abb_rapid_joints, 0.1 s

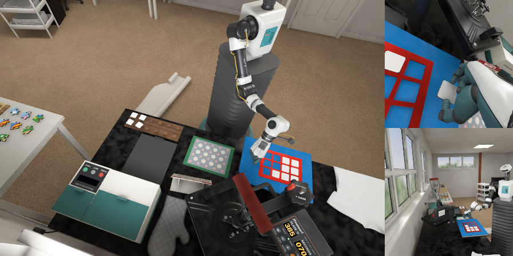R joints 32 2 70 -29 -87 58, 557 -334 144, -7 3 -100, 47 -88 -6, 22, tips 17 21 107, 17 71 108, 6 44 65, -10 42 57, -22 41 52. Torso joints 426. Base. Camera 797 -906 1124, -48 30 -83, 47 88 4
MoveAbsJ [32.3,2.1,70.4,-28.9,-87.3,57.6], vmax, fine, tool0;
g_MoveTo 21.8;
Set_thumb [16.6,21.1,106.6];
Set_index [16.7,71.3,107.5];
Set_middle [6.4,44.4,64.8];
Set_ring [-9.8,41.8,57.3];
Set_little [-22.0,41.5,51.9];
Set_torso [426.3];
Set_base [0.0,0.0,0.0];

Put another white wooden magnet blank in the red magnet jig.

MoveAbsJ [35.8,-2.0,63.6,-31.2,-80.3,55.5], vmax, fine, tool0;
g_MoveTo 6.5;
Set_thumb [16.4,24.2,105.3];
Set_index [17.1,66.7,106.0];
Set_middle [6.5,44.4,64.8];
Set_ring [-9.9,41.2,57.6];
Set_little [-21.7,41.5,51.8];
